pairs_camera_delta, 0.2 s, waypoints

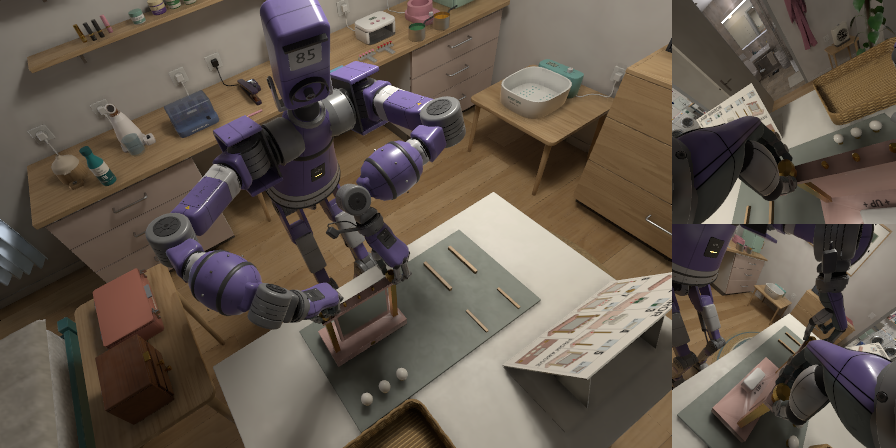R -28 213 943, 15 64 75, 75 -57 34, 19, tips 14 31 124, 24 64 125, 6 64 124, -10 40 60. L 135 124 986, 16 64 76, -73 -44 52, 19, tips 16 -30 124, 24 -65 125, 6 -64 125, -10 -41 60. Base. Camera 1087, -15 -64 -75

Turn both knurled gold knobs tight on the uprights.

R: position x=+0 y=-1 z=+0 rotation rx=+3.3 ry=+14.8 rz=+16.7 grip=-15 thumb thumb_x=+5 thumb_y=+26 thumb_z=-11 index index_x=-2 index_y=-15 index_z=-5 middle middle_x=+0 middle_y=-12 middle_z=-5 ring ring_x=+0 ring_y=+1 ring_z=-2 | L: position x=+0 y=+0 z=-1 rotation rx=+3.4 ry=+14.2 rz=+17.2 grip=-15 thumb thumb_x=+1 thumb_y=-26 thumb_z=-10 index index_x=-2 index_y=+12 index_z=-5 middle middle_x=-1 middle_y=+12 middle_z=-5 ring ring_x=+0 ring_y=-1 ring_z=-2 | base forward=+0 left=+0 turn_left=+0.0
